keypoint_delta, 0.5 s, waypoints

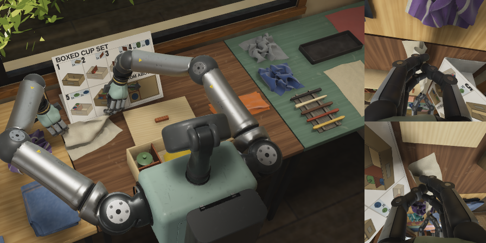R -207 1439 1196, -26 95 -18, 50 -3 -87, 0, tips 0 -7 145, 23 -3 145, 0 8 149, -23 -4 145. L -392 1435 1088, 25 96 13, -49 1 87, 0, tips 0 1 144, 23 -1 145, 0 -11 149, -23 -1 145. Base. Camera 1554, 4 78 62, 100 -5 0

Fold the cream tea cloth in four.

R501518495509504501511504502t500509496i500500500m500489496r500500500 L526518479485503495487503496t500495497i500499500m500510497r500500500 B500500500
